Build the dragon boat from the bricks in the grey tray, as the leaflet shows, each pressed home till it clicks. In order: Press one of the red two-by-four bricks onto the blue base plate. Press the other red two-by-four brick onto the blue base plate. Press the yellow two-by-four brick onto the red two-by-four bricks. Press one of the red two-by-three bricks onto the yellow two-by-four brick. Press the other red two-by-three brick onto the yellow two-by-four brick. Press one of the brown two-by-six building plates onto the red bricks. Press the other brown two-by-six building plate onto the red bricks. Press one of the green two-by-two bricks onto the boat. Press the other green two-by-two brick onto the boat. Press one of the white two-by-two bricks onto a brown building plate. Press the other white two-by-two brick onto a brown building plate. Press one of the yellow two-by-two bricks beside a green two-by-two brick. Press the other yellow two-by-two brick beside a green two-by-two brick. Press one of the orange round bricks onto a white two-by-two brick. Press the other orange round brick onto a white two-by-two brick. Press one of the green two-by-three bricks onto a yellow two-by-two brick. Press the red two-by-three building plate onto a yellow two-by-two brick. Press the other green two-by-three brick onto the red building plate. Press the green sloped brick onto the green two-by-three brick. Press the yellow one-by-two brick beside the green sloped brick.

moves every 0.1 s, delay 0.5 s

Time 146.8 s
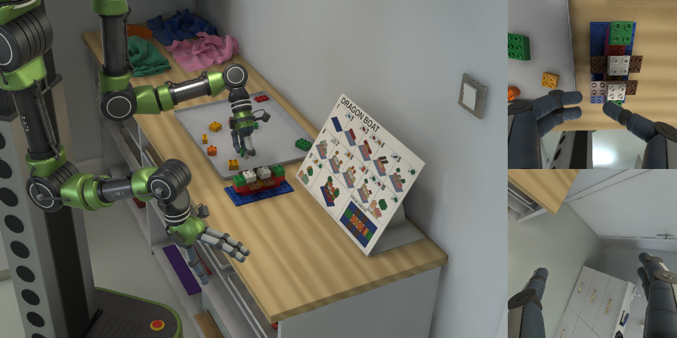C534 R482785570568566469560425473126t500425646i512574647m488574647e380762618 L491811730501600498527498404026t500522629i512479630m488479631e403762723

L496517508
L498509503501500500500
hold
hold
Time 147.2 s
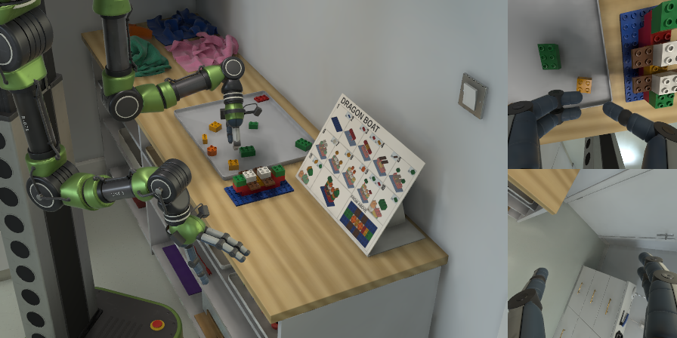C534 R482785570568566469561425473126t500425646i512574647m488574647e380762618 L484816746501600499512499401026t500522629i512479630m488479631e406762723

hold
L499505500
L500512500
L500520500
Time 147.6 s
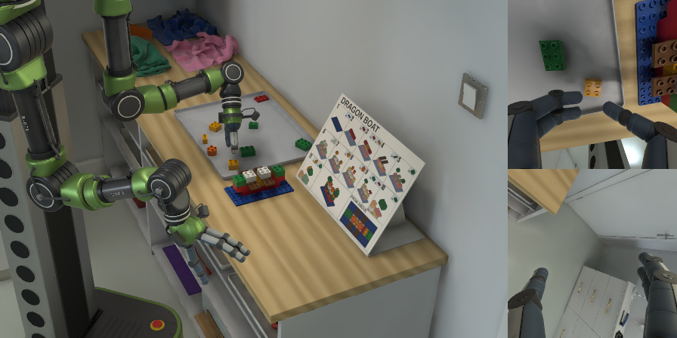C534 R482785570568566469560425473126t500425646i512574647m488574647e380762618 L483820748500600499512499401026t500522629i512479630m488479631e406762723

L500526500
L500526500
L499522499
L499514499
hold
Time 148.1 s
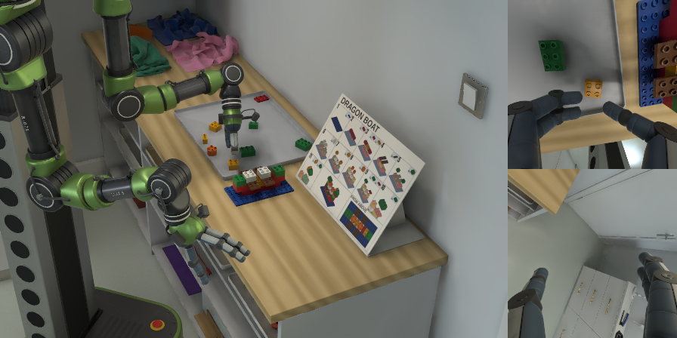C534 R482785570568566469560425473126t500425646i512574647m488574647e380762618 L484823748500600499512499401026t500522629i512479630m488479631e406762723

L499502500
hold
hold
Lt500496500i500504500m500504500
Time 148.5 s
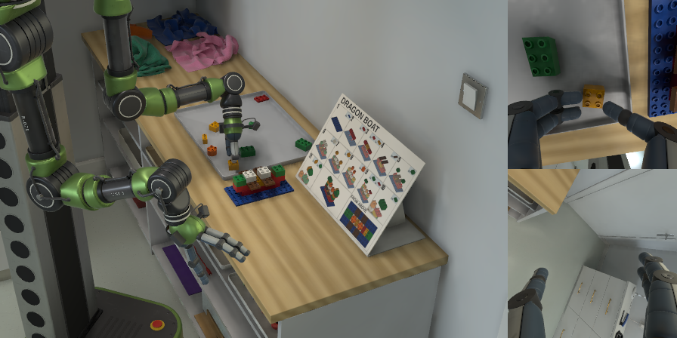C534 R482785570568566469561425473126t500425646i512574647m488574647e380762618 L484830747500600499512499401026t500522629i512479630m488479631e407762724

Lt500495500i500505500m500505500
Lt500495500m500505500
Lt500495500i500505500m500505500
Lt500495500i500505500m500505500
Lt500495500i500505500m500505500
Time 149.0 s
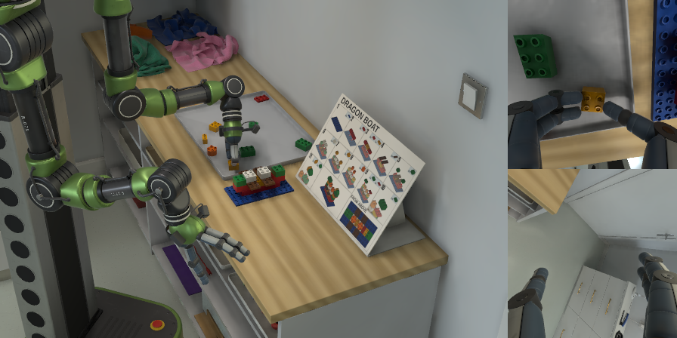C534 R482785570568566469560425473126t500425646i512574647m488574647e380762618 L484832747500600500512499401026t500522629i512479630m488479631e407762724

Lt500498498i500501499m500501499
Lt500496497i500503498m500503498
Lt500494495i500504497m500504497
hold
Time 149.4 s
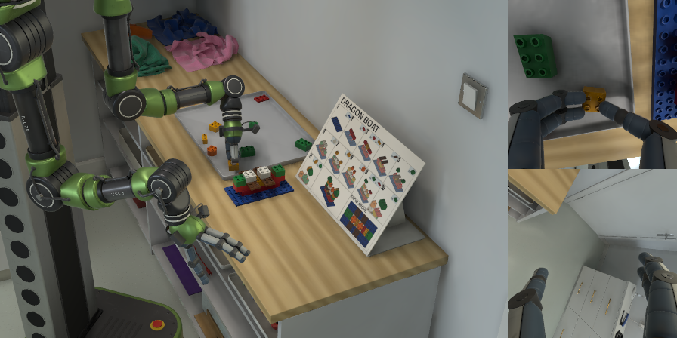C534 R482785570568566469560425473126t500425646i512574647m488574647e380762618 L484832747500600499512499401015t500516629i512484630m488484631e407762724

hold
hold
L499489500t500494497
L499476498
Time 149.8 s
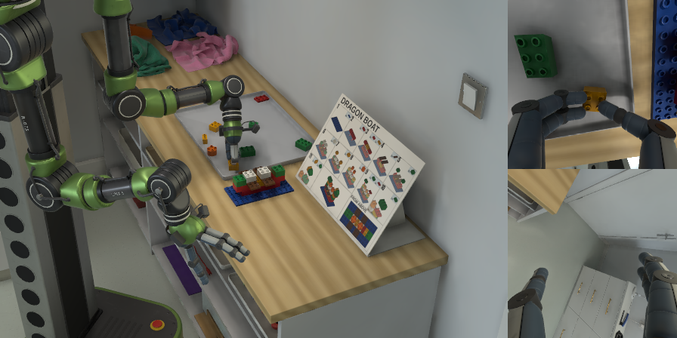C534 R482785570568566469560425473126t500425646i512574647m488574647e380762618 L484832747500600499512499401015t500516630i512485631m488485631e407762724

L501463491500497500500
L502455480500492500500
L504453461500485500500
L505454444500481500500
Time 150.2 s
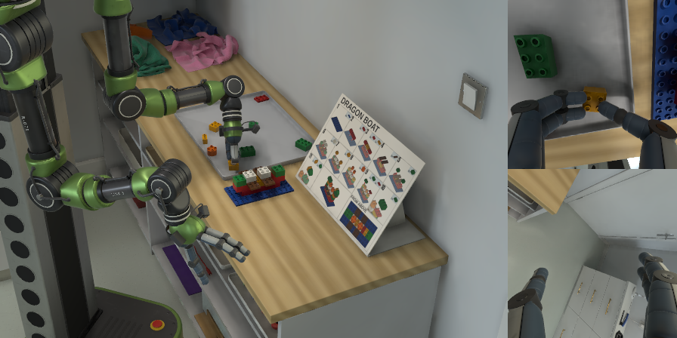C534 R482785570568566469560425473126t500425646i512574647m488574647e380762618 L484832747500600500512500401015t500516629i512484631m488484631e407762724

L507458431499479500500
L507463428499480500500
L506474435499486500500
L506486447
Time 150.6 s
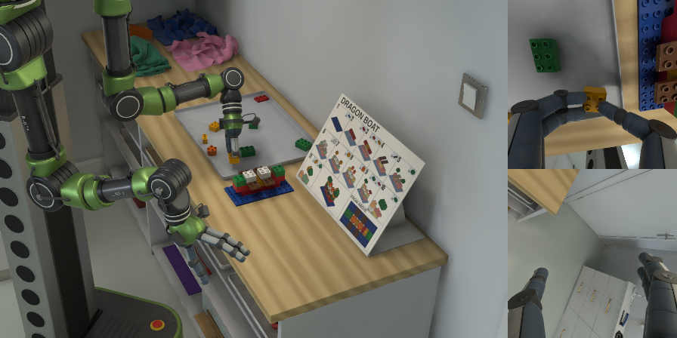C534 R482785570568566469560425473126t500425646i512574647m488574647e380762618 L484820744500600500516500401015t500516629i512484631m488484631e403762722

L503501465
L502512480499500499500
L500513491
hold
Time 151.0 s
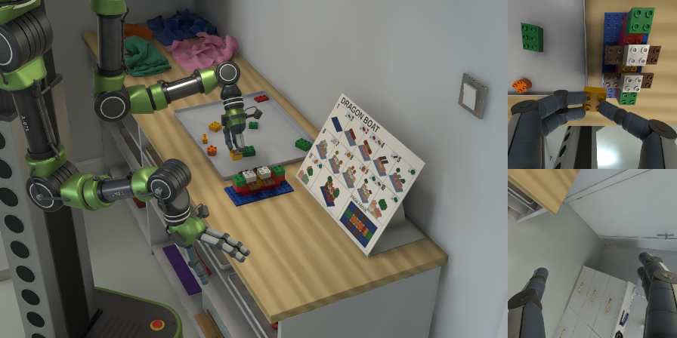C534 R482785570568566469560425473126t500425646i512574647m488574647e380762618 L486809726500600501535501406015t500516629i512484631m488484631e397761722

hold
hold
hold
L500506501
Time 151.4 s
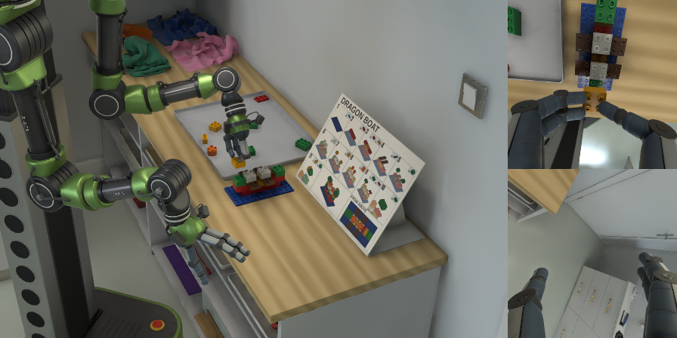C534 R482785570568566469561425473126t500425646i512574647m488574647e380762618 L488807711500600500541500409015t500516629i512484631m488484631e395761725

L500512501
L501515501
L501514501
L500510501
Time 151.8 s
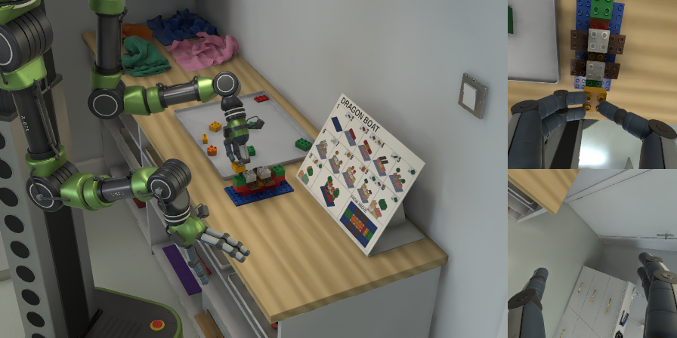C534 R482785570568566469560425473126t500425646i512574647m488574647e380762618 L488809711500600500541500409015t500516629i512484631m488484631e395761725

hold
L499502500
hold
hold
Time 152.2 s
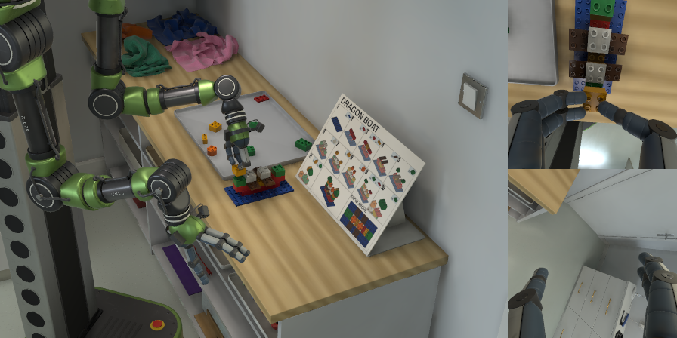C534 R482785570568566469560425473126t500425646i512574647m488574647e380762618 L489812711500600500541500409015t500516629i512484631m488484631e395761725

hold
hold
L499502500
L499504501
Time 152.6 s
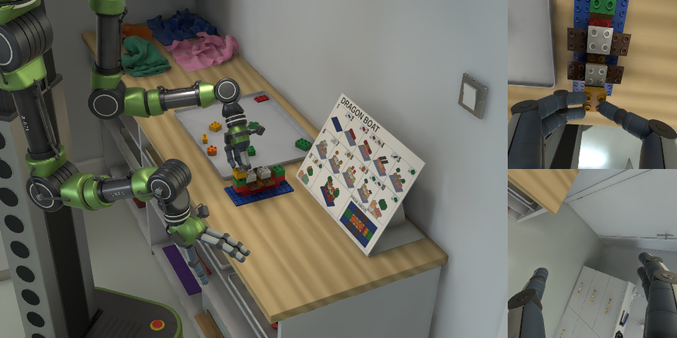C534 R482785570568566469560425473126t500425646i512574647m488574647e380762618 L489814711500600500541500409015t500516629i512484631m488484631e395761725

hold
L500502501
hold
L501500501
hold
L500500501
L499502500
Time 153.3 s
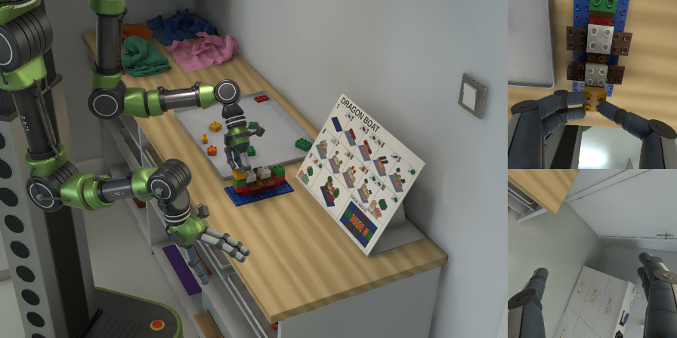C534 R482785570568566469560425473126t500425646i512574647m488574647e380762618 L489816711500600500541500409015t500516629i512484631m488484631e395761725

L499503500
L498507500500500501500
L497510501
L497512501
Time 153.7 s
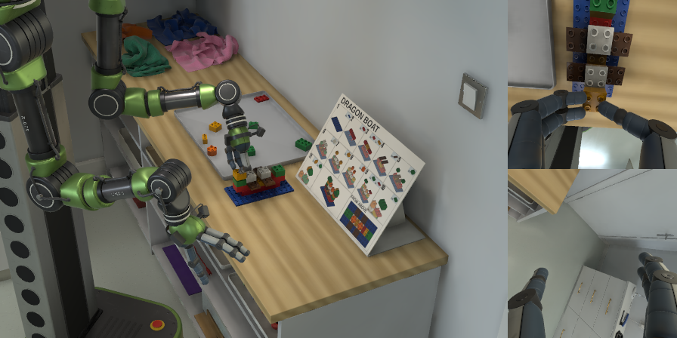C534 R482785570568566469560425473126t500425646i512574647m488574647e380762618 L489816711500600500541500409015t500516629i512484631m488484631e395761725

L497512502
L498510502
hold
hold
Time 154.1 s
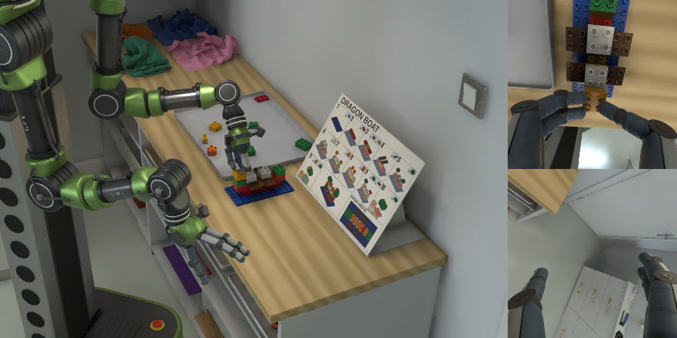C534 R482785570568566469560425473126t500425646i512574647m488574647e380762618 L489816711500600500541500409015t500516629i512484631m488484631e396761725

hold
L498504501t500497499i500503499m500503499
L499499500500500500500t500500501i500501500m500501500
L499497500t500502500i500498500m500499500
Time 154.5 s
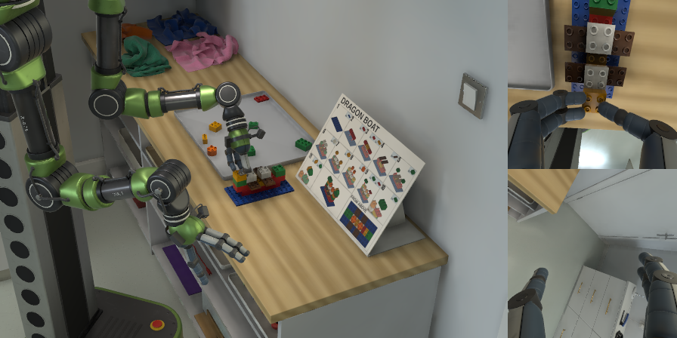C534 R481785570568566469560425473126t500425646i512574647m488574647e380762618 L489817711500600499541499409015t500516628i512484630m488484630e396761725

L499494500t500503500i500497500m500497500
L499492500t500504500i500496500m500496500
L498489500i500496500m500496500
L498483502t500503501
L498478505500499500500
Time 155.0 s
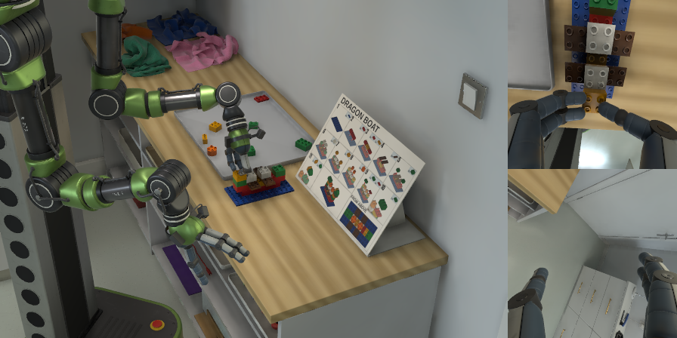C534 R482785570568566469560425473126t500425646i512574647m488574647e380762618 L489817711500600499541499409015t500516628i512484630m488484630e396761725

L496476515500496500500
L493479527500493500500t500501501
L489486545500490500500
L485494561500487500500
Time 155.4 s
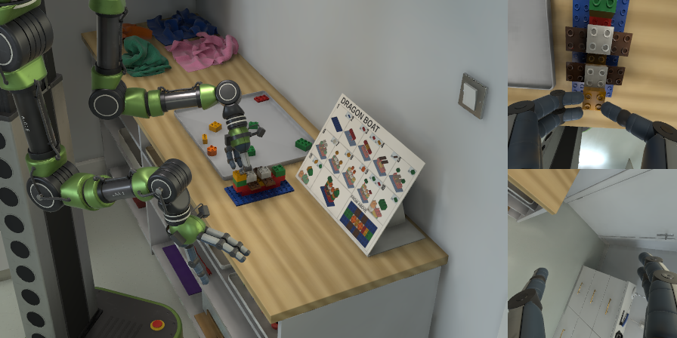C534 R482785570568566469560425473126t500425646i512574647m488574647e380762618 L489815711500600499541499409023t500520628i512480630m488480630e395761725

L482501574500485500500
L480505581501485501500
L479506584501486501500
L479506585501487501500
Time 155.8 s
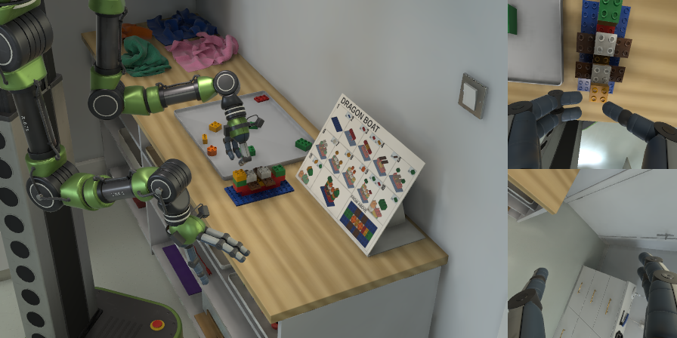C534 R482785570568566469561425473126t500425646i512574647m488574647e380762618 L488809715500600499544499410025t500522629i512479630m488479630e394761724

L479507585501488500500
L479507586501488500500
L479507586501490500500
L479507586501491501500
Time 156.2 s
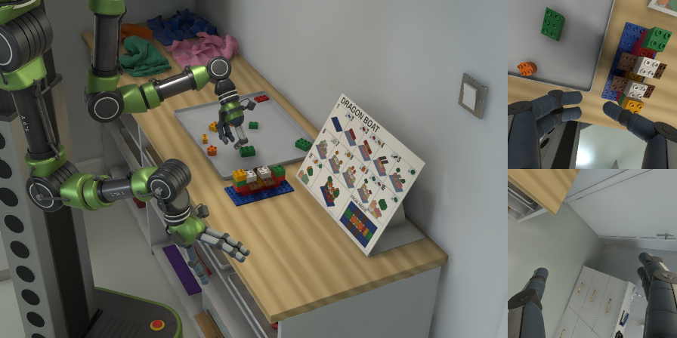C534 R482785570568566469560425473126t500425646i512574647m488574647e380762618 L483808736501600499557498418026t500522630i512479630m488479630e393761719

L479507585501491501500
L480508582501492501500
L482511572501493501500
L486516558501494501500
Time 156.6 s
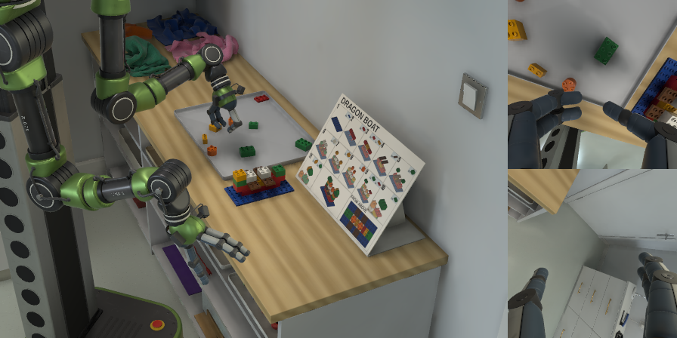C534 R482785570568566469560425473126t500425646i512574647m488574647e380762618 L477810763501600498568498426026t500522630i512479630m488479630e402762718

L490521538
L494522521501497500500
L497517509
hold
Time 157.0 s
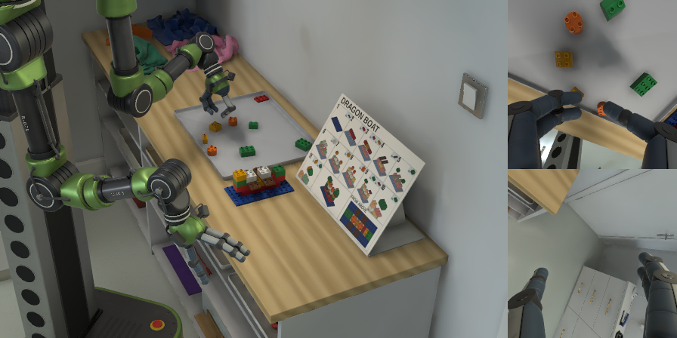C534 R482785570568566469560425473126t500425646i512574647m488574647e380762618 L469813793501600498576498435026t500522630i512479630m488479630e414762733

hold
hold
hold
hold
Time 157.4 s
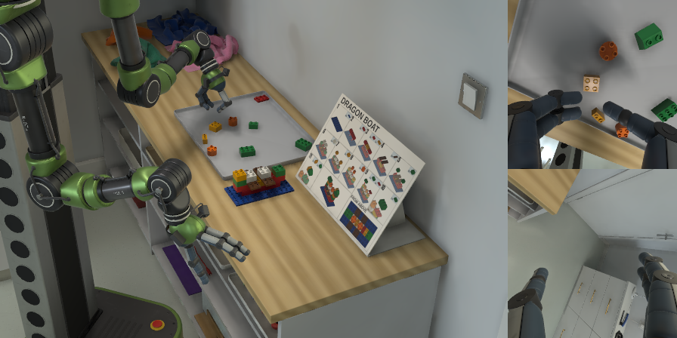C534 R482785570568566469561425473126t500425646i512574647m488574647e380762618 L466819806500600499579499438026t500522630i512479630m488479630e416761739

L499505499
L500511499
L500519499
L500525499500501500500
L499525499
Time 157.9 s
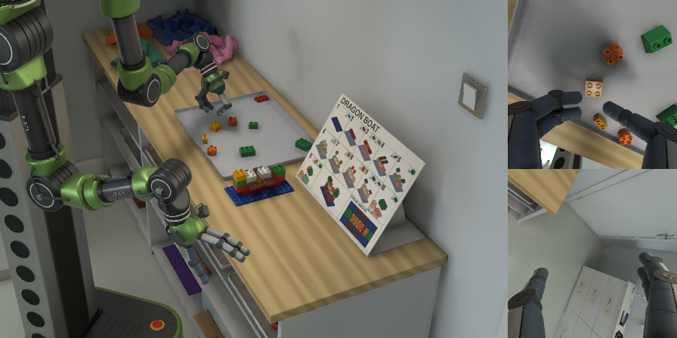C534 R482785570568566469561425473126t500425646i512574647m488574647e380762618 L466821806500600499579499439026t500522630i512479630m488479630e416761739

L499522499
L499514499
hold
hold
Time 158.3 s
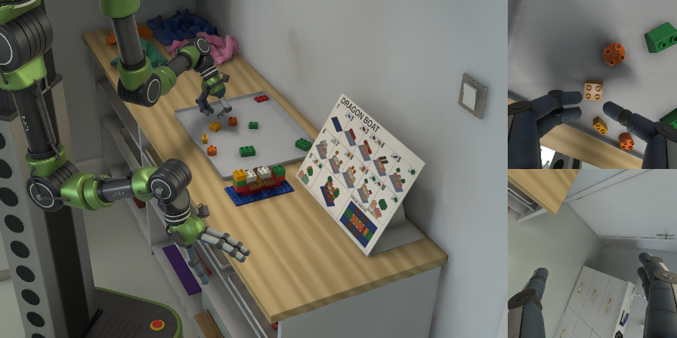C534 R482785570568566469561425473126t500425646i512574647m488574647e380762618 L467826806500600499579499438026t500522630i512479630m488479630e416761740

hold
hold
L499499500t500495500i500504501m500504501
hold
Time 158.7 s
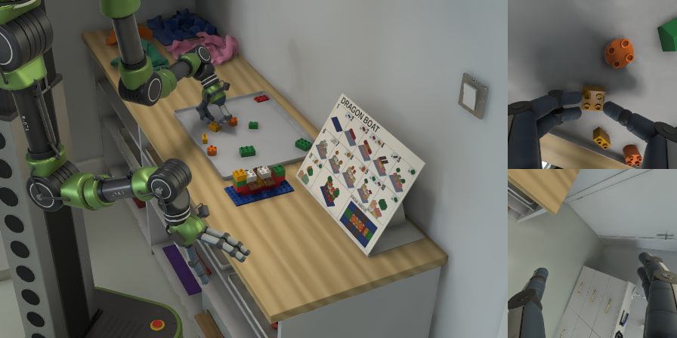C534 R482785570568566469561425473126t500425646i512574647m488574647e380762618 L467832806500600499578499438026t500522630i512479630m488479630e417761740

Lt500495500i500505500m500505500
Lt500495500i500505500m500505500
Lt500499500i500501500m500502500
L499499500t500498498i500501499m500502499
Lt500495497i500504498m500504498
hold
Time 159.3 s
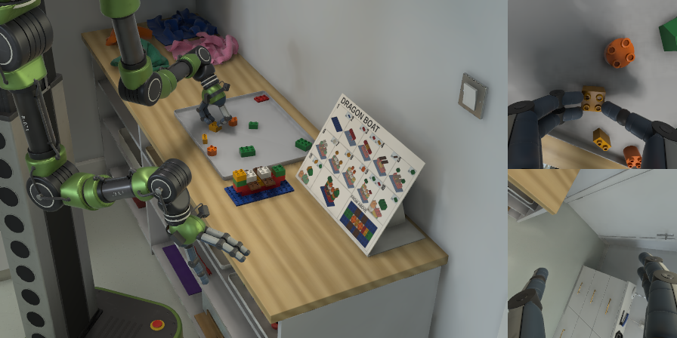C534 R482785570568566469561425473126t500425646i512574647m488574647e380762618 L467832806500600499578499438019t500518630i512482631m488482631e417761740

Lt500497499i500502499m500503498
hold
Lt500496498i500503499m500504498
hold
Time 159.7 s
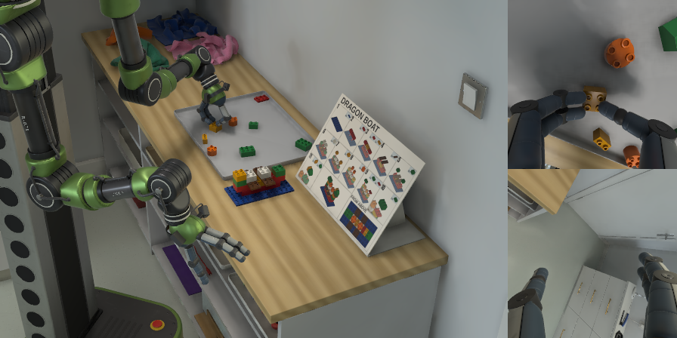C534 R482785570568566469561425473126t500425646i512574647m488574647e380762618 L467832806500600499578499438015t500516630i512484631m488484631e417761740

Lt500495498
hold
L499498499
L500489499
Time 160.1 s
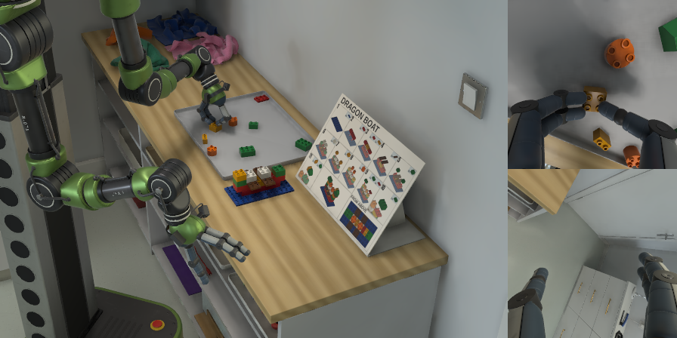C534 R482785570568566469561425473126t500425646i512574647m488574647e380762618 L467832806500600499578499438015t500516629i512485630m488484631e417761740

L501478497
L505467491500501500500t500495497i500504498
L510462481500503500500
L520465465500507500500m500505498
L530470450500510500500t500494497
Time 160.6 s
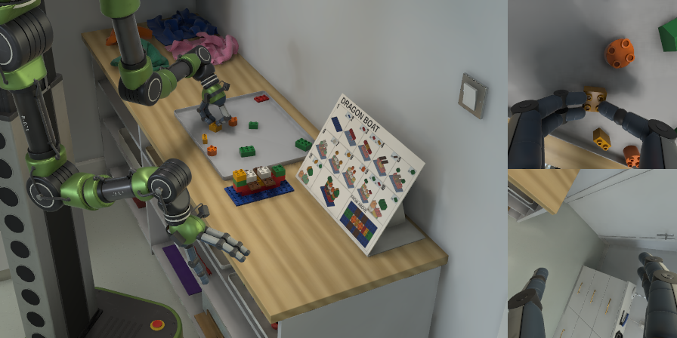C534 R482785570568566469561425473126t500425646i512574647m488574647e380762618 L467832806500600499578499438015t500516630i512485630m488484631e416761740

L538477437500512500500
L543480430500512500500
L544482426500513499500
L545483425499512499500
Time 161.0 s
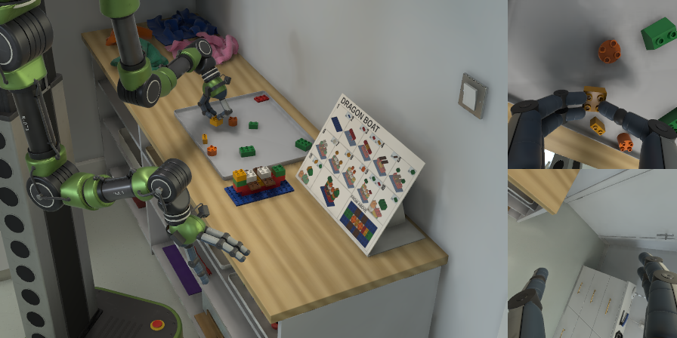C534 R482785570568566469561425473126t500425646i512574647m488574647e380762618 L469822802500600500577500437015t500516629i512485630m488484631e416761736

L545483425499512499500
L546483424499512499500
L546483424499511499500
L546483424499511499500
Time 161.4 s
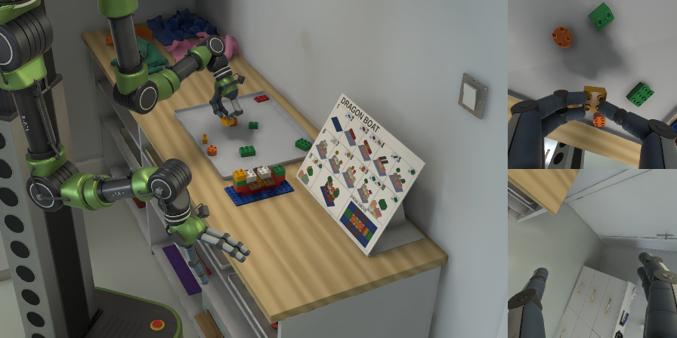C534 R482785570568566469561425473126t500425646i512574647m488574647e380762618 L481814783499600500569501427015t500516629i512485630m488484631e413762729

L546484425499511499500
L544486428499511499500
L538493437499510499500
L531500450499508499500
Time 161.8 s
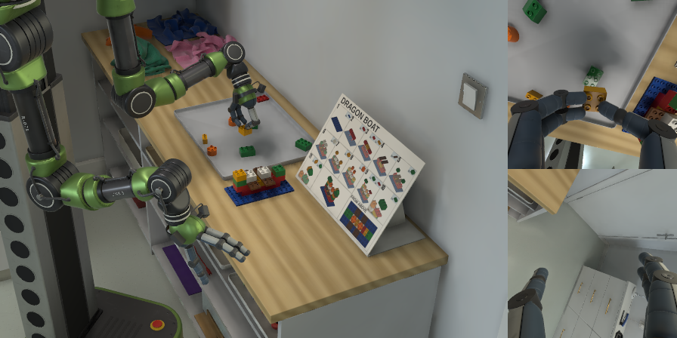C534 R482785570568566469560425473126t500425646i512574647m488574647e380762618 L494809762500600501560501420015t500516629i512485630m488484631e413762728

L520510467
L512517481499503499500
L504515492
L501509497
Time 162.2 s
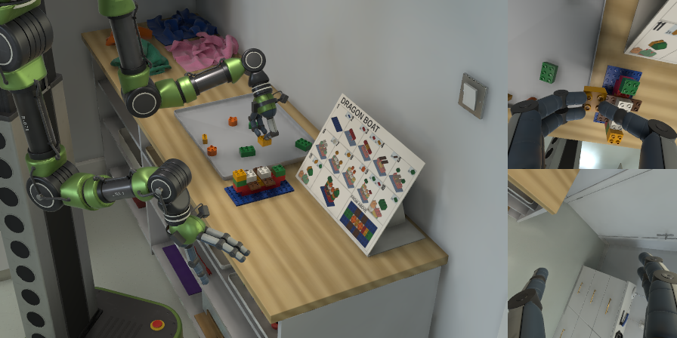C534 R482785570568566469561425473126t500425646i512574647m488574647e380762618 L510805738500600501549501413015t500516629i512485630m488484631e419762728

hold
hold
hold
L499505500
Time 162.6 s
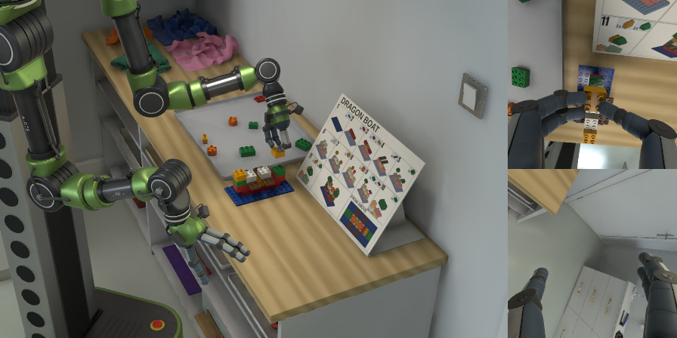C534 R482785570568566469561425473126t500425646i512574647m488574647e380762618 L518807725500600500542500409015t500516629i512485630m488484631e426761728

L499511500
L499515500
L499514500
L499510500
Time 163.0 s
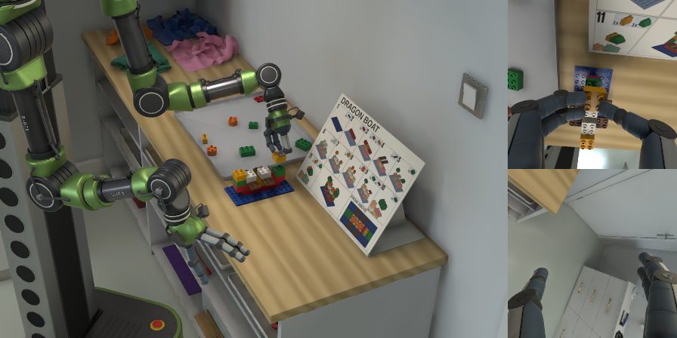C534 R482785570568566469560425473126t500425646i512574647m488574647e380762618 L518809724501600500542500409015t500516629i512485630m488484631e425761728

hold
L499502500
hold
hold
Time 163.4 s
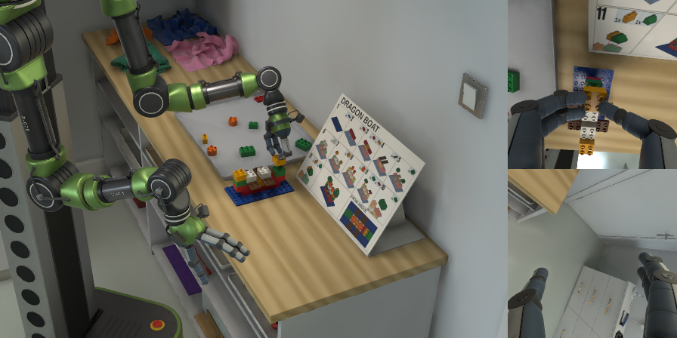C534 R482785570568566469560425473126t500425646i512574647m488574647e380762618 L518812724500600500542500409015t500516629i512485630m488484631e425761728

hold
hold
L499501501
L499503501
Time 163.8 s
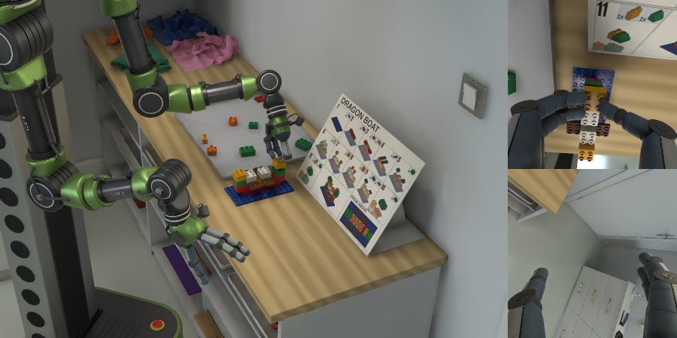C534 R482785570568566469560425473126t500425646i512574647m488574647e380762618 L518814724501600500542500409015t500516629i512485630m488484631e425761728

L498504501
L499503500
L498503500
L499504500500499501500
L498507500
L497510500
L496512500500500501500
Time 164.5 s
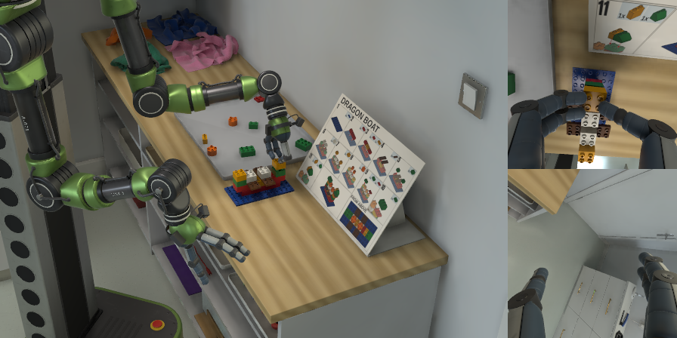C534 R482785570568566469560425473126t500425646i512574647m488574647e380762618 L518815724501600500542500409015t500516629i512485630m488484631e425761728

L495513500
hold
hold
hold
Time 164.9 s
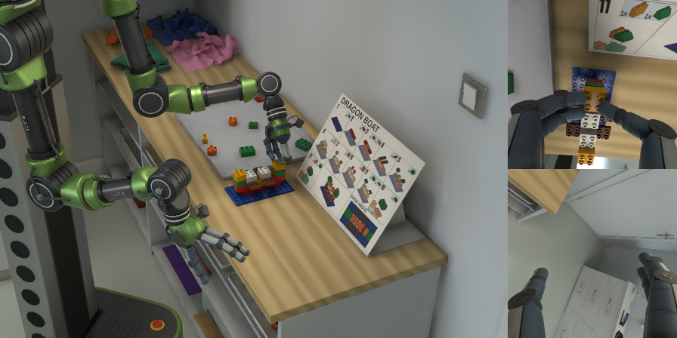C534 R482785570568566469560425473126t500425646i512574647m488574647e380762618 L518816724500600500543500410015t500516629i512485630m488484631e425761728

L497505500t500496499i500504500m500504499
L499499500500500500500t500499500i500501500m500502500
L499497500t500501500i500499500m500499500
L499495500t500502500i500498500m500498500
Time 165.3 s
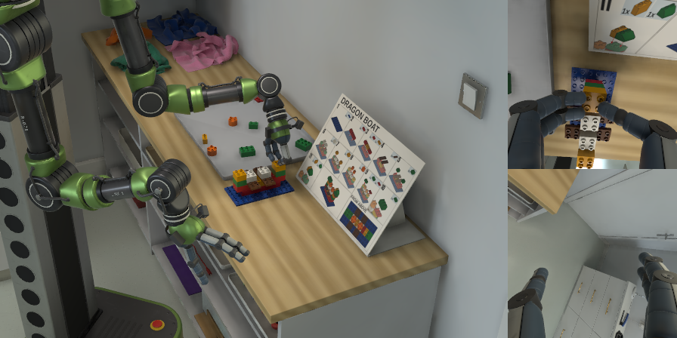C534 R482785570568566469560425473126t500425646i512574647m488574647e380762618 L518817724500600500543499410015t500516628i512484630m488484630e425761728

L499492500t500504500i500496500m500496500
L499488501t500504500m500496500
L498482502t500504501
L497477505500499500500i500498501
L494476514500497500500t500502501
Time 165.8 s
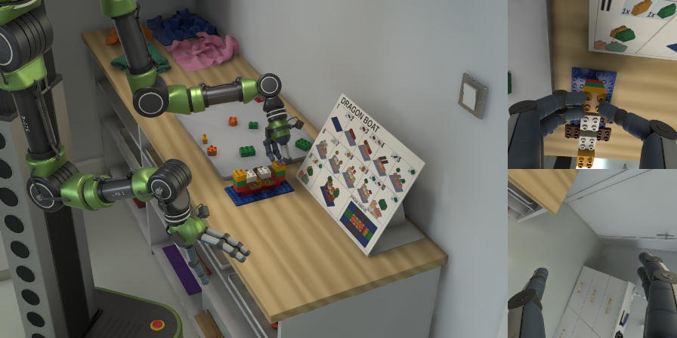C534 R482785570568566469561425473126t500425646i512574647m488574647e380762618 L518817724500600499543499410016t500516628i512484630m488483631e425761728

L489479526500493500500
L482487543500487500500
L476494558500482500500
L470501570500478501500
